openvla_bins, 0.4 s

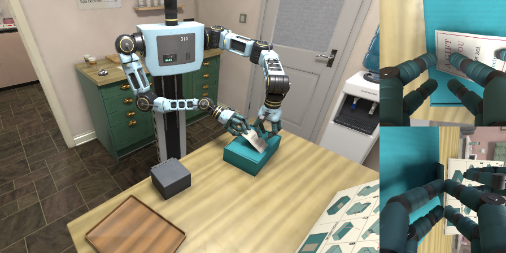R 250 21 936, 79 57 -22, 26 -65 -71, 0, tips 18 -4 130, 19 7 130, -19 6 130, -19 -4 131. L 316 32 874, 1 83 55, -75 -36 55, 12, tips 19 14 131, 19 -14 131, -19 -14 131, -19 14 131. Base. Camera 663, -1 -83 -55

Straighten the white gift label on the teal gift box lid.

129 134 130 129 127 130 0 128 126 129 128 130 130 128 130 130 128 126 130 122 156 153 128 127 127 28 128 128 128 128 128 128 128 128 128 128 128 128 128 128 128
